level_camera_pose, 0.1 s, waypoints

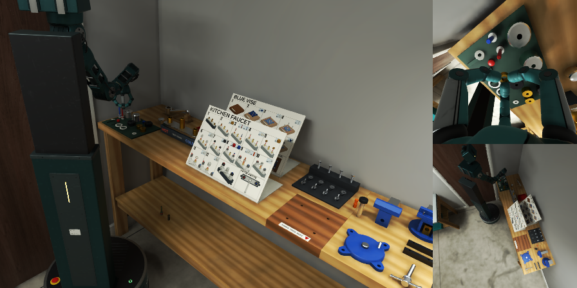R -508 700 1788, 1 100 0, 97 -1 -25, 13, tips 0 -16 136, 13 7 137, -12 7 137. Base. Camera 791, 2 45 89, 100 -5 0
R373675697501600500597499475013t500500500i500500500m500500500 B500500500

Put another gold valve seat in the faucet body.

R383668693500600500591500459000t500503498i493496495m507496495
